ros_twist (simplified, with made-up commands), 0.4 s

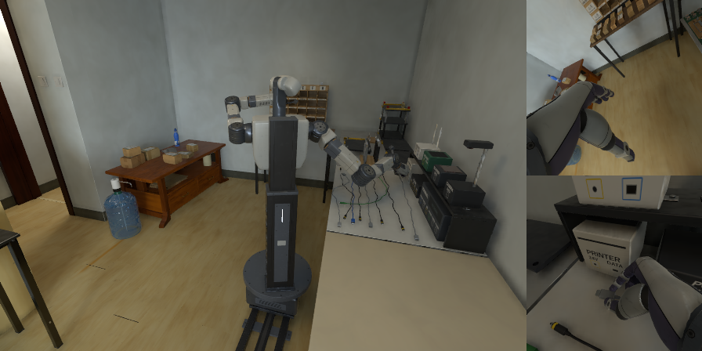R 199 -824 48, 63 -14 -77, -23 -97 -1, 4, tips 15 33 124, 16 59 125, 6 45 62, -10 43 56, -22 42 51. L 516 -72 322, 0 0 -100, -100 0 0, 96, tips 15 12 123, 21 -106 124, 4 -106 125, -13 -107 122, -28 -104 102. Base. Camera -1368 170 719, 92 -5 -39, -6 -100 -1

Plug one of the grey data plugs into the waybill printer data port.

right_twist: {linear: {x: 0.004, y: -0.001, z: 0.016}, angular: {x: 0.00, y: 0.00, z: -0.69}}
right_gripper: {position: 0.000}
right_thumb: {thumb_x: -0.001, thumb_y: 0.005, thumb_z: -0.003}
right_index: {index_x: -0.001, index_y: -0.003, index_z: -0.002}
right_middle: {middle_x: 0.000, middle_y: 0.000, middle_z: 0.000}
right_ring: {ring_x: 0.000, ring_y: 0.000, ring_z: 0.000}
right_little: {little_x: 0.000, little_y: 0.000, little_z: 0.000}
left_twist: {linear: {x: 0.000, y: 0.000, z: 0.000}, angular: {x: 0.00, y: 0.00, z: 0.00}}
left_gripper: {position: 0.096}
left_thumb: {thumb_x: 0.000, thumb_y: 0.000, thumb_z: 0.000}
left_index: {index_x: 0.000, index_y: 0.000, index_z: 0.000}
left_middle: {middle_x: 0.000, middle_y: 0.000, middle_z: 0.000}
left_ring: {ring_x: 0.000, ring_y: 0.000, ring_z: 0.000}
left_little: {little_x: 0.000, little_y: 0.000, little_z: 0.000}
cmd_vel: {linear: {x: 0.000, y: 0.000}, angular: {z: 0.000}}
